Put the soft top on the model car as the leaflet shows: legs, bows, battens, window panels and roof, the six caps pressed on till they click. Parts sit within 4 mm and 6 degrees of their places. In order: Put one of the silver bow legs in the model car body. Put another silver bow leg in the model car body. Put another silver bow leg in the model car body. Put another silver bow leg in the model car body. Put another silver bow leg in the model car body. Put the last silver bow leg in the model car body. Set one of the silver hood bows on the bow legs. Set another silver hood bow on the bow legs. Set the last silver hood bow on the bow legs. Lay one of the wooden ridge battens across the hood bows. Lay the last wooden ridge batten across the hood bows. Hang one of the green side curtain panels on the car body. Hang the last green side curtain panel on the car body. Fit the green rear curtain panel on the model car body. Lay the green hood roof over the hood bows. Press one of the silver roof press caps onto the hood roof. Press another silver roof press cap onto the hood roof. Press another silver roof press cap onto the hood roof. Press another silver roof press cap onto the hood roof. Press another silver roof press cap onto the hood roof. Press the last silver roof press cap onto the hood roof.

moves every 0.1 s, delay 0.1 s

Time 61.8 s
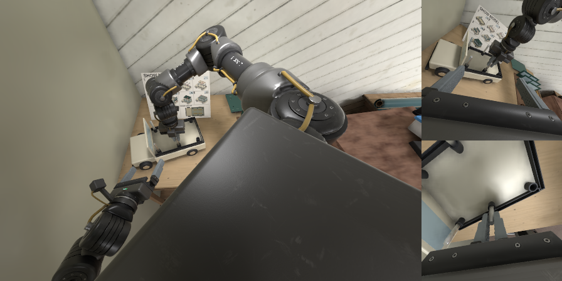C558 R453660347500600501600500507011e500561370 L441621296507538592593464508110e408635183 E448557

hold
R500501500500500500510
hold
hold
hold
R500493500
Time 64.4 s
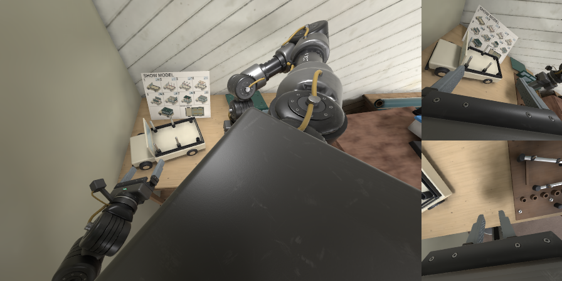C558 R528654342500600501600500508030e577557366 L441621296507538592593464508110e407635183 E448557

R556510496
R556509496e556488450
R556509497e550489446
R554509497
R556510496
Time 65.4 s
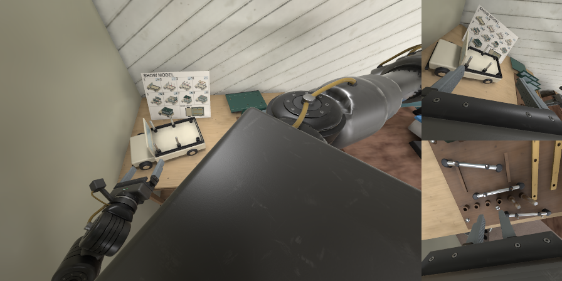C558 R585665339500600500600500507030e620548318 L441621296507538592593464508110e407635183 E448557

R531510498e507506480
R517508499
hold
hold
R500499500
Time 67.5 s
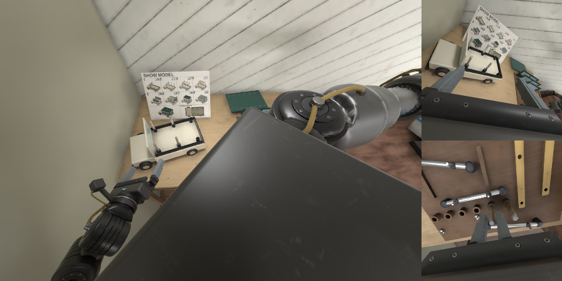C558 R599679337500600500600500508012e622557313 L441621296507538592593464508110e407635183 E448557

hold
hold
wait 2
R500487500e503492493
R499473500e504480492
R496462501
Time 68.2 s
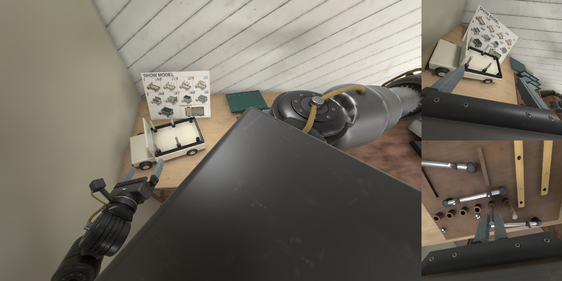C558 R599676337500600500600500507011e623556312 L441621296507538592593464508110e407635183 E448557

R490459503
R477467509
R465479514
R454489520e487504534
R448493522e482509542
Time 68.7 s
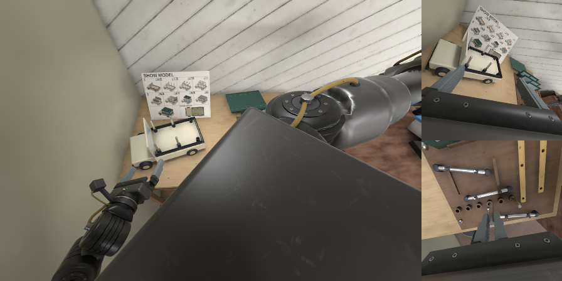C558 R589661342500600500600500507011e622545315 L441621296507537592593464508110e407635184 E448557

R445494523e477512547
R446494521
R446494521
R447494521
R446494521
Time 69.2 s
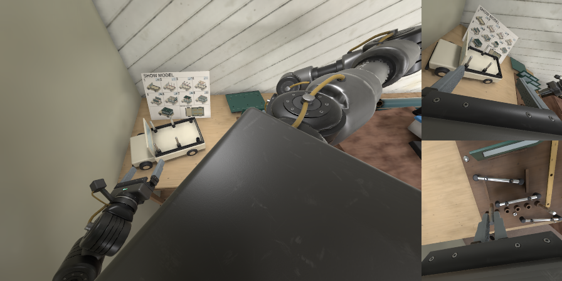C558 R562658353500600500600500508011e610550338 L441621296507538592593464508110e408635183 E448557

R446495521
R446495521
R446494522
R446494522
R446494522
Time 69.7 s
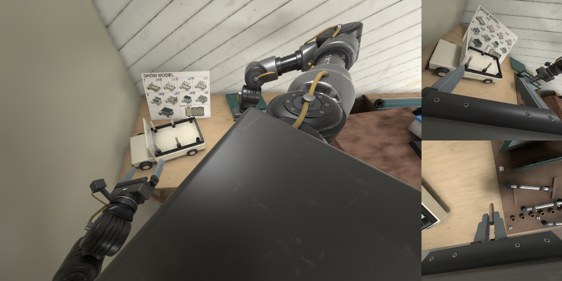C558 R534655364500600500600500508011e589555358 L441621296507538592593464508110e408635183 E448557

R446494521
R446494521e449501524
R446494522
R446493522501500500500
R447494521
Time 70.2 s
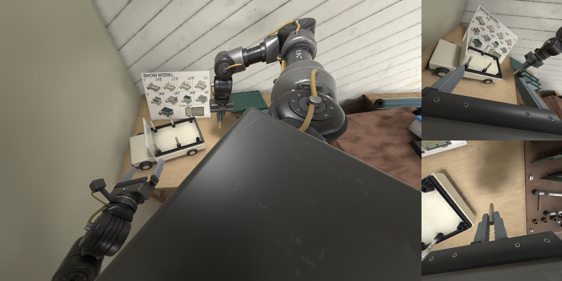C558 R507652375500600499600500508011e564557371 L441621296507538592593464508110e407635183 E448557

R446494521
R447494521
R446494521
R447495522e445496502
R451497520
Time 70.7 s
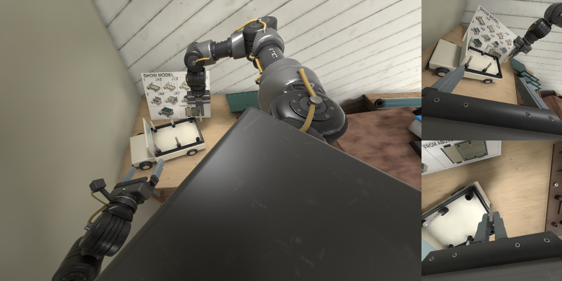C558 R479649386500600499600500507011e537557376 L441621296507538592593464508110e407635183 E448557

R462500515
R475503510
R489503505
R497501502
hold
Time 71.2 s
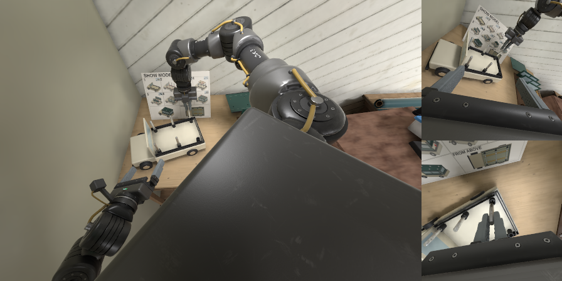C558 R465650391500600500600500507011e519557375 L442621296507538592593464508110e408635183 E448557

hold
hold
R501506500
R502513500
R502519500
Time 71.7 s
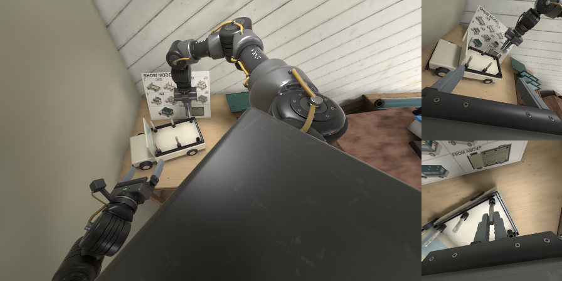C558 R466651392500600500600500507011e519558375 L442621296507538592593464508110e408635183 E448557

R501520500
R500518500
R500515500501500500500
R500508500
hold
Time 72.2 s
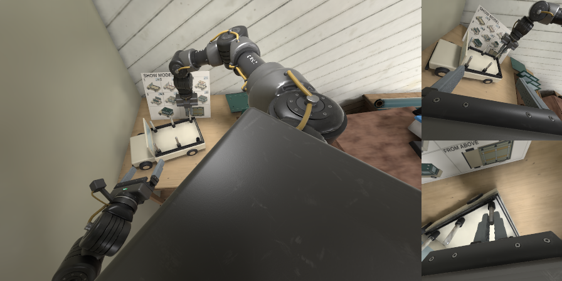C558 R466660392500600500600500507011e517563375 L441621296507538592593464508110e408635183 E448557

R500500500
hold
hold
R500500500500500500510
hold
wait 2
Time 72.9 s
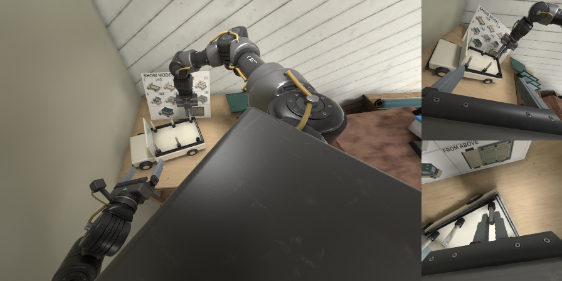C558 R466660392500600501600500507020e517563375 L441621296507538592593464508110e408635183 E448557

R500493500
R500480500
R500465499
R502455498e510471503
R510458496e515468503
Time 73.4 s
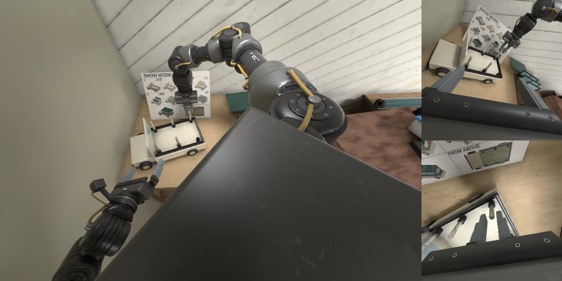C558 R466653391500600501600500507021e519559375 L442621296507538592593464508110e408635183 E448557

R521472492e523471503
R534489487499500500509e534483502
R545502483499500500500e544496501
R553508481e552504499
R556511480e554506496
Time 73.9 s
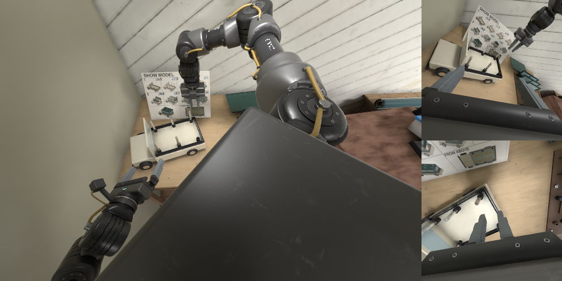C558 R479641387500600501600500507030e534548377 L442621296507537592593464508110e408635183 E448557

R555511480e553506493
R554510479
R554510479
R555510480
R555510480
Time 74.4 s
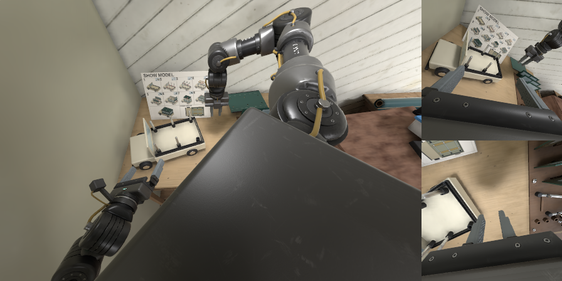C558 R506647377500600501600500507030e561552373 L441621296507538592593464508110e407635183 E448557

R555510480
R555511479
R555510479
R555510479
R555510480e549503459
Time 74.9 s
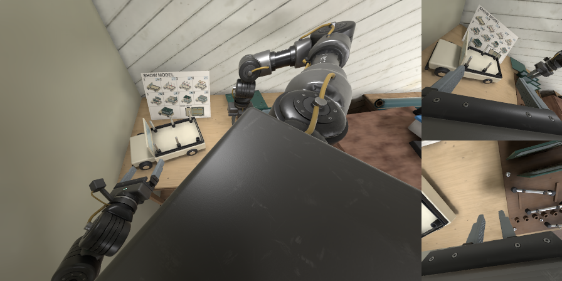C558 R534652366500600501600500508030e587555359 L441621296507538592593464508110e407635183 E448557

R555511479e546503456
R555511479e543504452
R555510479
R554510480
R555510480e531496449
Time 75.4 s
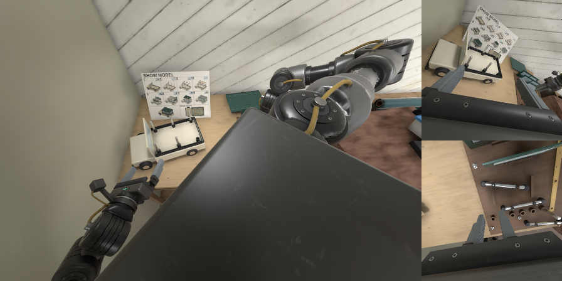C558 R562658356500600500600500508030e610556337 L441621296507538592593464508110e407635183 E448557

R555510480e526498449
R555510479e523498449
R554510480e518497453
R554510480e514496457
R553511481e511497461
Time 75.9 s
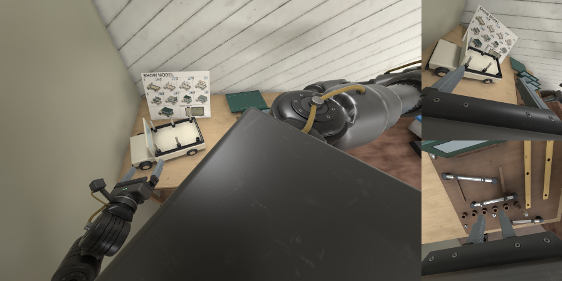C558 R589663346500600500600500508030e623554312 L441621296507538592593464508110e407635183 E448557

R544512483e507500471
R531511488e503503483
R517508493e502503490
R507504498
hold
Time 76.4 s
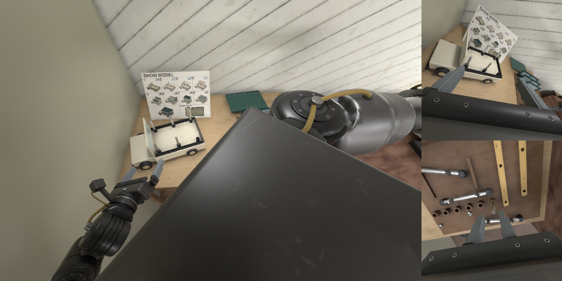C558 R609668339500600500600500508030e626555299 L441621296507538592593464508110e407635183 E448557

hold
hold
R500506499
R500514499
R500520500
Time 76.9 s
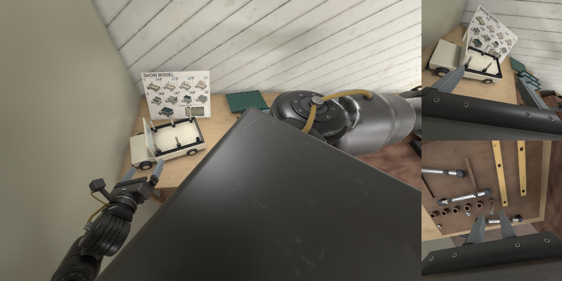C558 R610669338500600500600500507030e626555299 L441621296507538592593464508110e407635184 E448557

R500522500
R500519499
R500513499
hold
hold
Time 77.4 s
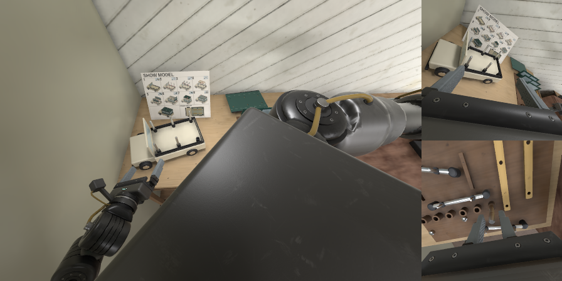C558 R610679338500600500600500508030e625562300 L441621296507538592593464508110e407635183 E448557

R500500500
R500500500500500500470
hold
hold
hold
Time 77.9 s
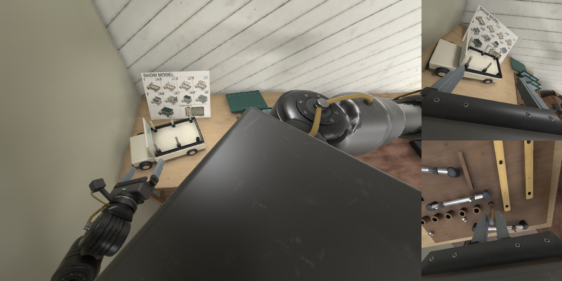C558 R610679338500600500600500508012e625563300 L441621296507538592593464508110e407635183 E448557

hold
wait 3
R500487500
R499473500e503479495
R495461500e503472494
R489460501e502472497
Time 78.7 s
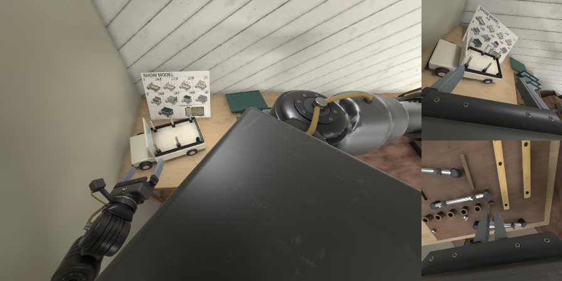C558 R609674338500600500600500508011e626558299 L441621296507538592593464508110e407635183 E448557

R476467503e499479506
R463479505e497490516
R451488507499500500500e494500528
R445492508e491505536
R442494508e487507543
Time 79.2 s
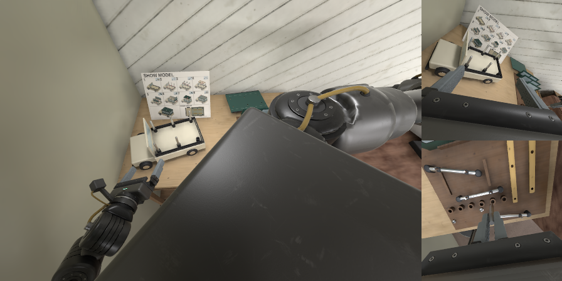C558 R596660340501600500600499507011e625550304 L441621296507538592593464508110e407635183 E448557

R442494508e483508548
R442494507
R443493507
R443494507500500500500
R442494508
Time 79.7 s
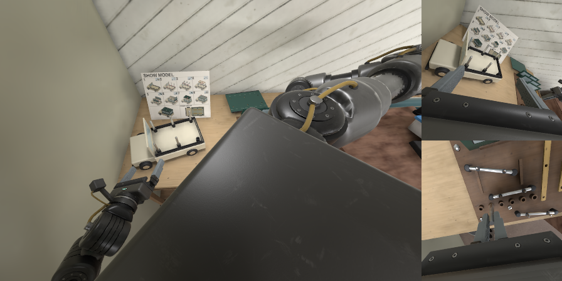C558 R567657344501600500600499508011e615554329 L441621296507538592593464508110e407635183 E448557

R442494508
R443493507
R443493507
R443493507
R442494508e435500539
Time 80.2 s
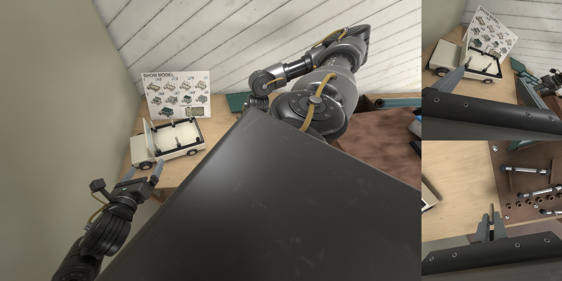C558 R538654348500600500600500507011e590556357 L441621296507538592593464508110e407635183 E448557

R442494508e434496533
R442493508
R443493507
R443493507
R443494507
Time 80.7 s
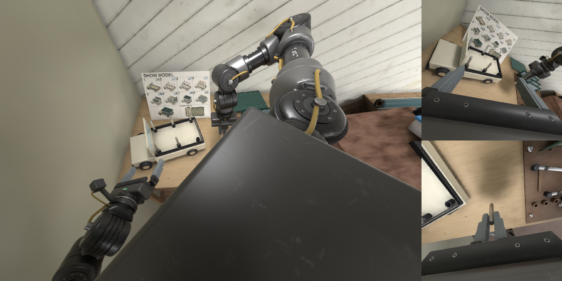C558 R508651352501600500600499507011e558554373 L442621296507538592593464508110e408635183 E448557

R444495508
R448496507
R459499505e459496501
R473502503
R487502502501500501500
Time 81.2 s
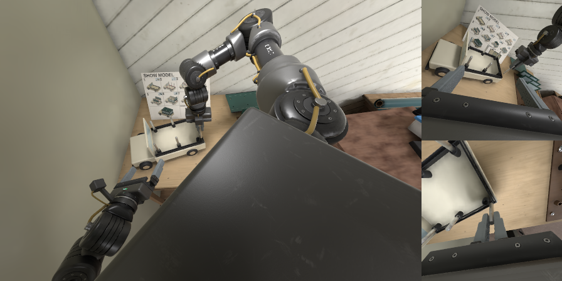C558 R482649355501600500600499507011e532553377 L442621296507538592593464508110e408635183 E448557

hold
R501500500
hold
hold
R500507501
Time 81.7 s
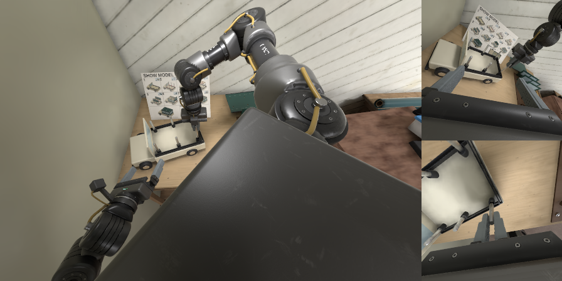C558 R478649356500600501600500507011e528553377 L441621296507538592593464508110e407635183 E448557

R501514501500500499500
R502520501
R501520501
R500518500
R501515500
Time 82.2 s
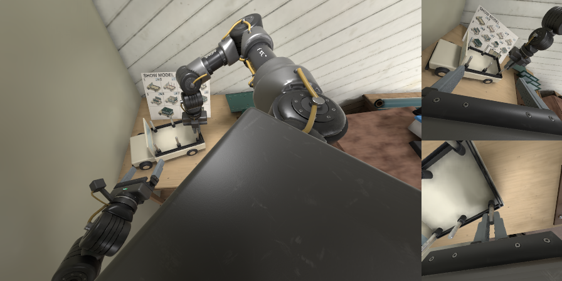C558 R479656356500600500600500507011e527557376 L441621296507538592593464508110e408635183 E448557

R501508500
R501503500
hold
hold
R501501500500500500510
hold
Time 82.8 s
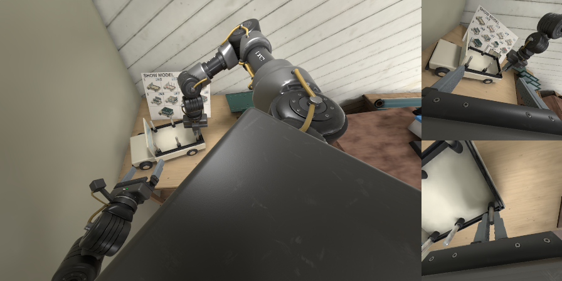C558 R479660356500600501600500507011e527559376 L441621296507538592593464508110e408635183 E448557

hold
hold
hold
R499499500
R499492500
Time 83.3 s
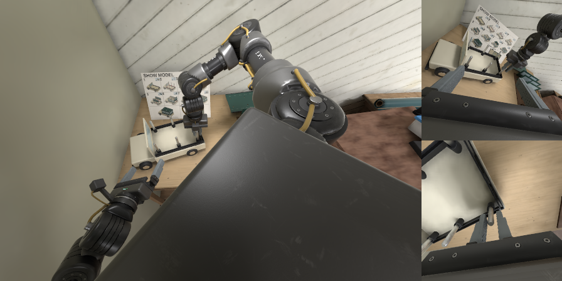C558 R479660356500600501600500507021e527560376 L441621296507538592593464508110e408635183 E448557

R499480500
R501467500500499500500
R504457499500498500500
R510462500500496499500e514476501
R519476502500493499500e520484500
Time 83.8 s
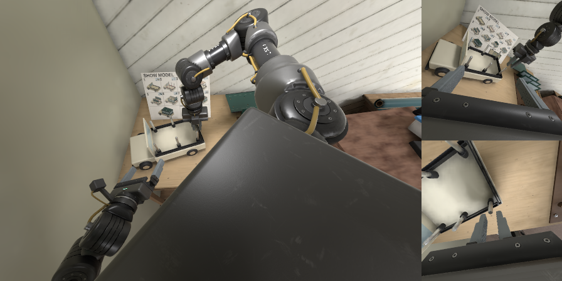C558 R480646356500600501600500509021e530553377 L441621296507538592593464508110e408635183 E448557

R532495504500488499513e533495500
R543509505499484500500
R550518506499481500500
R553522506500480500500
R552523505500480500500
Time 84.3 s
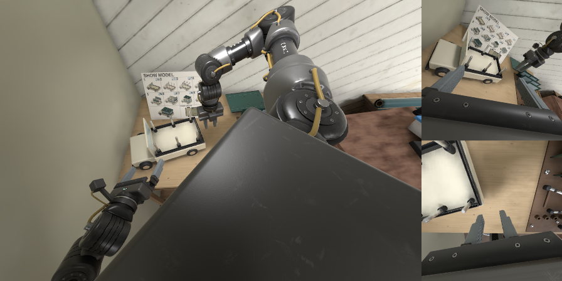C558 R499647358500600500594500534034e548551375 L441621296507538592593464508110e407635183 E448557

R552523505500480500500
R551522506500480500500
R552522506500480500500
R553523505500479500500
R553523506500479500500
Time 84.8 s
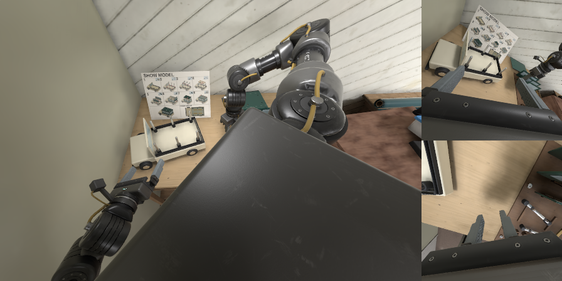C558 R525659361500600500577499564034e573556367 L441621296507538592593464508110e407635183 E448557

R552522505500480500500
R551522506500480500500
R551522506500480500500
R552522506500480500500
R552522506500480501500
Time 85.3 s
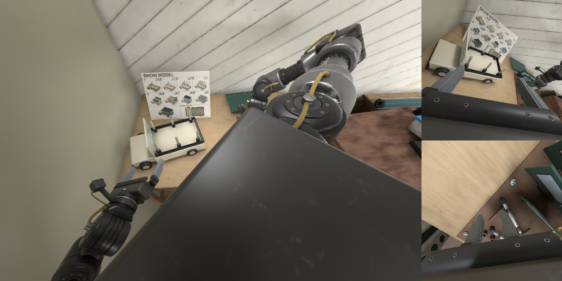C558 R551671364501600500550500587034e591556357 L441621296507538592593464508110e407635183 E448557

R550523505500480501500e509494494
R542521505500483500500e501496501
R530517503500488500500e496499504
R515511502501493500500
R505505501
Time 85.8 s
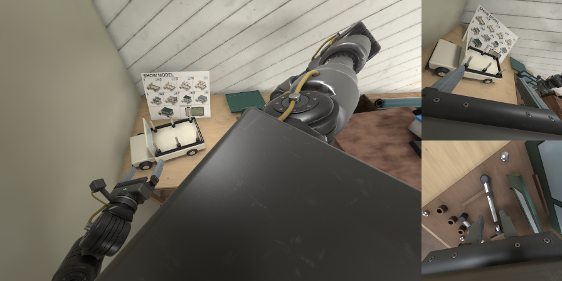C558 R572681367500600500524500597034e594555354 L441621296507538592593464508110e407635183 E448557

R501501500
hold
hold
R505507499500501500500
R510515497
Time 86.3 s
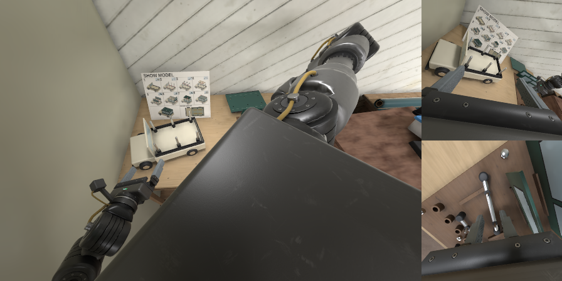C558 R573682367500600501523499597034e594555354 L441621296507538592593464508110e408635183 E448557

R514522496499501500500
R512523497
R508521498
R503516499
R500508499
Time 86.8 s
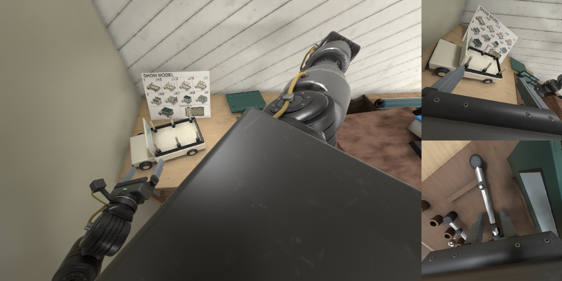C558 R578693365500600500524500597034e588561358 L441621296507538592593464508110e408635183 E448557

hold
hold
R499500499500500500466
hold
R500500500
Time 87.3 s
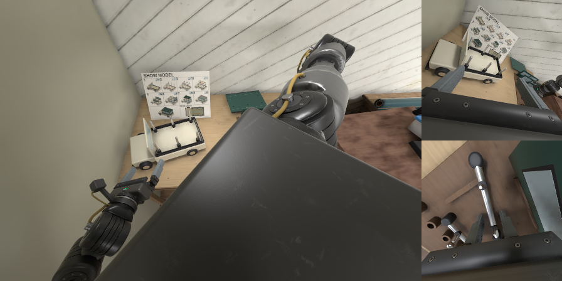C558 R578694365500600500524500597034e587562359 L441621296507538592593464508110e408635183 E448557

hold
hold
hold
hold
hold
R499487500
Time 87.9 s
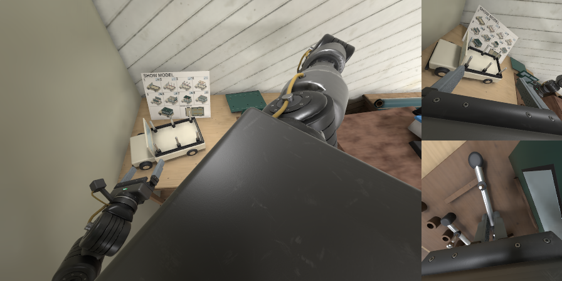C558 R578694365500600500524500597011e587562359 L441621296507538592593464508110e408635183 E448557

R497473499
R492463499500502500500
R484462497500503500500e519476486 Le500500500
R469467496500506500500
R456475495500508500500
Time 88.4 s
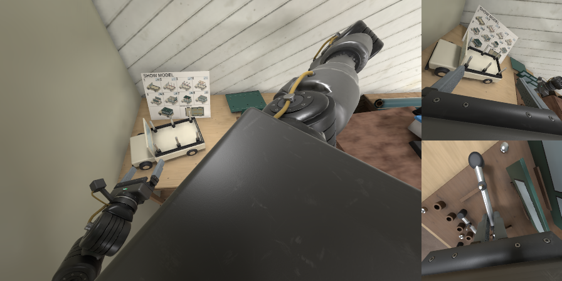C558 R573680365500600500527500596011e595554354 L441621296507537592593464508110e407635183 E448557

R446481496500509500500
R444483495499510500500
R444483494499510500500
R444483494500510500500
R444483494500510500500
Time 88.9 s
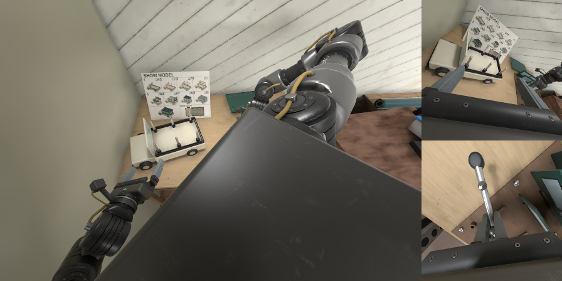C558 R547670362500600500542500591011e591555357 L441621296507538592593464508110e408635183 E448557

R444483494500510500500
R444483494500510499500
R444483494500510499500
R444483494500510500500e451509521
R445483494500510500500e448505519
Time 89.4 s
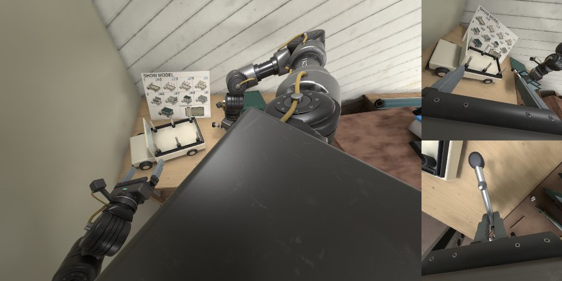C558 R518661359500600500558500582011e574562367 L441621296507538592593464508110e408635183 E448557

R444482494500510500500e445503517
R444482493500510500500e443498515
R443484494500510500500e439488513
R443485494500510499500e437482510
R442488494500510499500e436484505
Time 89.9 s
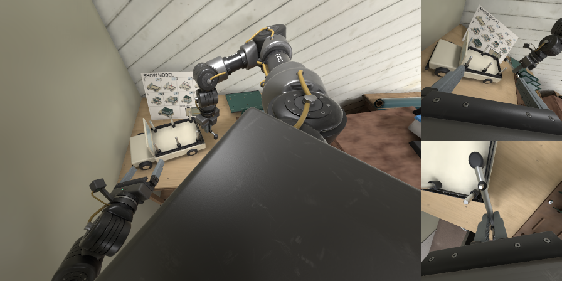C558 R490652356500600500571500570011e546562375 L441621296507538592593464508110e408635183 E448557

R443492494500510500500e439485500
R443494494500510500500e442488496
R443495494501511500500e444494492
R442495494501511500500e446499489 Le501500499
R441495494501510501500e449500486
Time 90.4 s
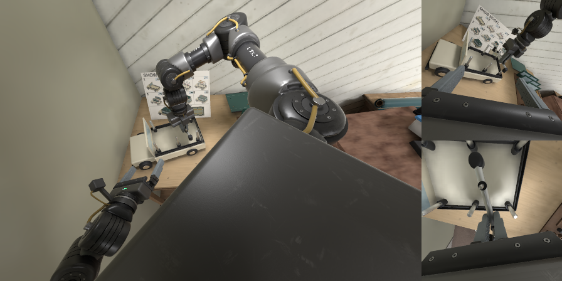C558 R461648354501600500583499556011e514555375 L441620296507538592593464508110e407635184 E448557

R441495493500510501500e447493482 Le502499498
R444496494500510500500e447490479
R444495495500510500500e449492476
R448498494501510501500
R458500495501507501500
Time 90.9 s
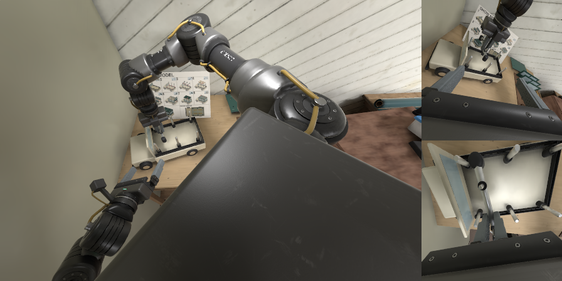C558 R432647351501600499592499540011e488553365 L441621296507538592593464508110e408635183 E448557

R473503497501505501500
R488504499
R497502500
hold
hold
